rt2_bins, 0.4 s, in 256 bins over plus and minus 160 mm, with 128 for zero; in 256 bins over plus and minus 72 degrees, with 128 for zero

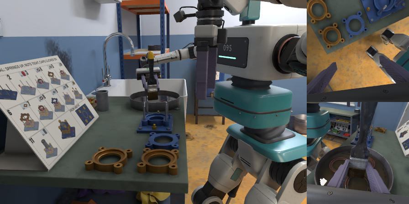R 308 -389 72, 13 89 -43, 99 -16 -3, 50. L 319 163 187, 1 0 -100, -65 -76 -1, 128. Base. Camera 648 726 331, -28 -92 -27, -95 30 -2

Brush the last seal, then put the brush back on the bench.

0 154 124 127 127 121 128 176 128 128 128 128 128 128 0 128 128 128
